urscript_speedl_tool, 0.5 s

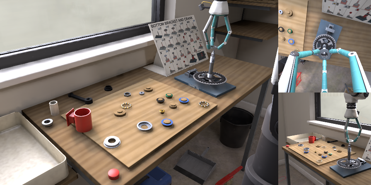R 351 326 1106, 0 100 0, 89 0 45, 39, tips 0 -26 199, 23 13 199, -22 12 199. Base. Camera 532, 0 46 89, 100 0 0

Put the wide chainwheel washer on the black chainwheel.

speedl(in_tool([-0.009, 0.006, 0.085, 0.00, 0.00, 0.00]), a=5)
rq_move(220)
set_thumb([0.000, -0.002, 0.002])
set_index([0.002, -0.003, 0.000])
set_middle([0.000, 0.000, 0.000])
set_base([0.000, 0.000, 0.000])
